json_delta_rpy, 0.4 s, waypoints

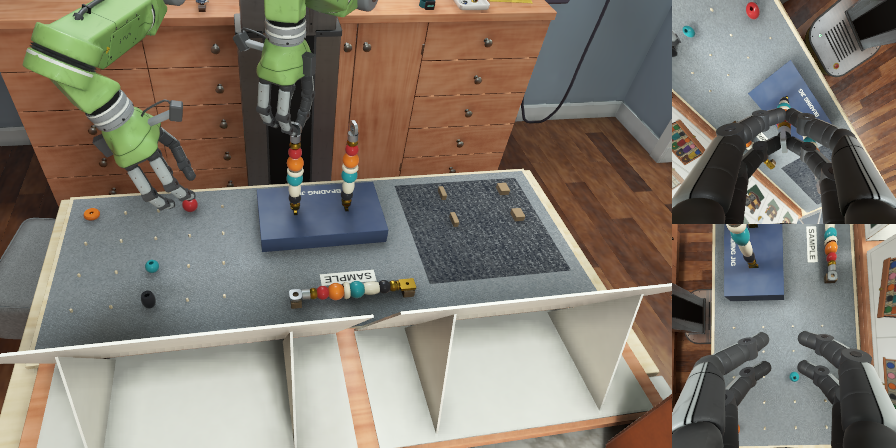R 585 -245 180, 0 43 -90, 100 0 0, 30, tips 18 -23 147, 18 23 147, -18 23 146, -18 -23 147. L 507 -64 241, 0 0 -100, -79 61 0, 0, tips 18 8 146, 18 -5 146, -18 -8 147, -18 10 147. Base. Camera 1249 -132 757, -69 16 -71, 16 99 6

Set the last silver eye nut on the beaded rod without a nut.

{"right": {"position": {"x": 0.7, "y": -0.5, "z": -0.1}, "rotation": {"roll": -0.1, "pitch": -0.2, "yaw": 0.0}, "thumb": {"thumb_x": 0.0, "thumb_y": 0.4, "thumb_z": 0.3}, "index": {"index_x": 0.0, "index_y": 0.1, "index_z": -0.1}, "middle": {"middle_x": 0.0, "middle_y": -0.1, "middle_z": 0.1}, "ring": {"ring_x": 0.0, "ring_y": -0.7, "ring_z": -0.1}}, "left": {"position": {"x": -7.0, "y": 14.0, "z": -0.9}, "rotation": {"roll": 0.0, "pitch": -0.1, "yaw": -54.1}, "thumb": {"thumb_x": 0.0, "thumb_y": -2.6, "thumb_z": -1.2}, "index": {"index_x": 0.0, "index_y": 2.9, "index_z": -1.7}, "middle": {"middle_x": 0.0, "middle_y": 6.5, "middle_z": -3.0}, "ring": {"ring_x": 0.0, "ring_y": -6.6, "ring_z": -2.9}}, "base": {"forward": 0.6, "left": -0.5, "turn_left": 0.0}}
